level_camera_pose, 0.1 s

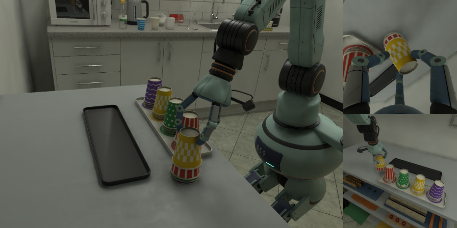R 83 340 583, -31 91 -27, -69 -41 -60, 55, tips 0 -34 146, 32 17 147, -32 17 146. Base. Camera 1306, 3 44 90, 100 -7 0
R521585396469591473431459440055t500500500i500500500m500500500 B500500500

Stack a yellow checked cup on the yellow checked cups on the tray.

R521573397467591476427460445054t500499500i497500500m502500500
